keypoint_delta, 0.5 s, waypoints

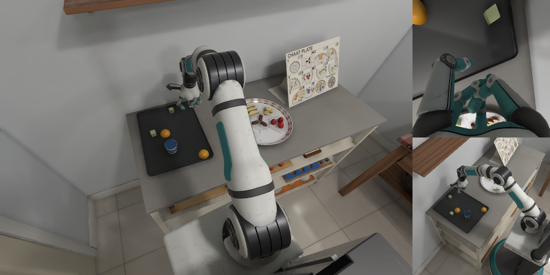R -88 710 765, -7 99 11, 84 0 55, 32, tips 0 -35 146, -20 7 92, 11 15 147, -11 15 146, 13 4 120. Base. Camera 1639, 0 79 61, 100 0 0

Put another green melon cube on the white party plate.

R396513538495499507509499499t500500500i500500501m500500500r500500500l502501497 B500500500
